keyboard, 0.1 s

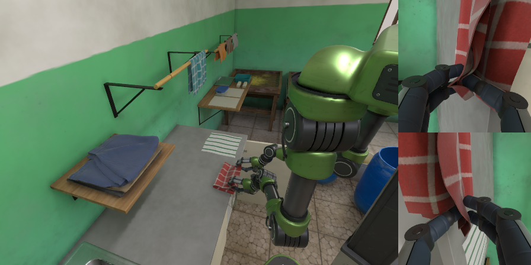R 199 890 935, -88 38 28, -34 -93 16, 0, tips 0 -8 147, 12 7 148, -12 8 148. L 131 889 787, -78 37 50, 34 93 -16, 0, tips 0 5 142, 12 -8 145, -12 -7 144. Base. Camera 1838, -3 56 83, 100 5 0

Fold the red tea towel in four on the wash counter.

R> d2 f1 s2 e1 L> f1 s2 e1
